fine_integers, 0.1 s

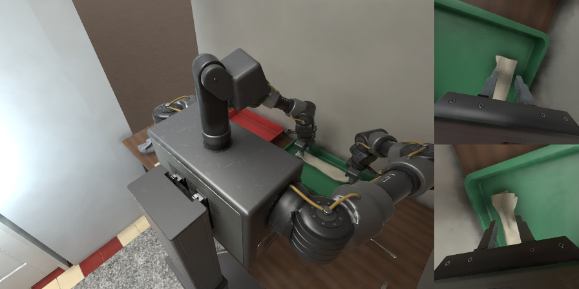R 651 -196 879, 28 0 -96, -96 -1 -28, 40. L 650 54 880, 28 0 -96, 96 1 28, 37. Base. Camera -192 -310 1755, 45 58 -68, 73 -67 -9
65088,-19603,87930,-20783,20606,-3028,3958,65042,5406,87978,20615,20739,3027,3723,0,0,0

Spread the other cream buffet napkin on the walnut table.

64118,-20003,89810,-21021,20482,-2871,3958,64172,5786,89861,20690,20812,2911,5323,25,0,5
